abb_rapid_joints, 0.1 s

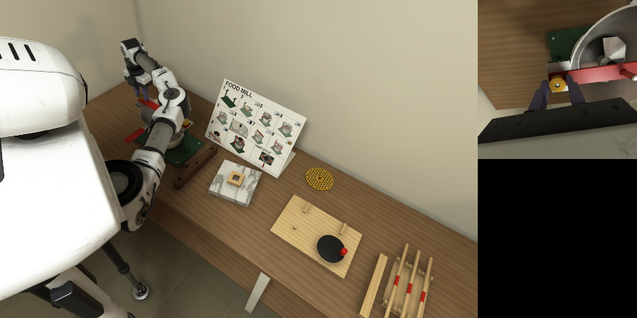R joints -41 98 -94 59 99 -90 -110, 460 623 989, 0 1 -100, 49 -87 -1, 35. Torso joints 677. Base. Camera 267 -420 1786, 38 52 -77, 86 -51 8
MoveAbsJ [-41.0,97.9,-94.2,58.8,99.0,-90.2,-109.9], vmax, fine, tool0;
g_MoveTo 34.9;
Set_torso [676.6];
Set_base [0.0,0.0,0.0];

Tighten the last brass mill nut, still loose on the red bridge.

g_MoveTo 0.0;
Set_base [0.0,-0.1,0.0];
